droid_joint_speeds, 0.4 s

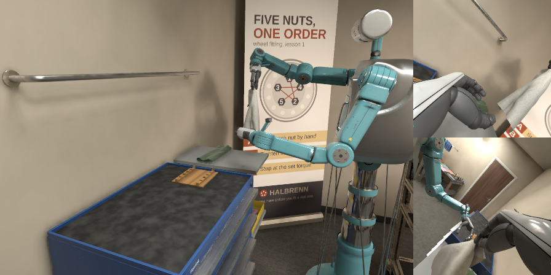R joints 91 0 -39 34 92 -94 -61, 549 2 1344, -3 24 -97, -11 96 24, 0, tips 11 48 122, 21 47 124, 3 57 127. L joints 17 14 8 86 86 -60 12, 529 176 1143, 8 -98 -16, -100 -7 -5, 45, tips 15 -17 124, 21 -77 125, 4 -77 125. Torso joints 489. Base. Camera 181 1424 1439, 40 -88 -24, -91 -42 -1

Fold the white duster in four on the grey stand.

[0.14, -0.06, 0.01, -0.20, 0.01, -0.05, -0.05, 1.00, 0.000, 0.000, 0.000, 0.000, 0.000, 0.000, 0.000, 0.000, 0.000, -0.06, -0.15, -0.12, -0.26, 0.59, 0.13, -0.27, 0.52, 0.000, 0.000, 0.000, 0.000, 0.000, 0.000, 0.000, 0.000, 0.000, 0.002, 0.000, 0.000, 0.000]
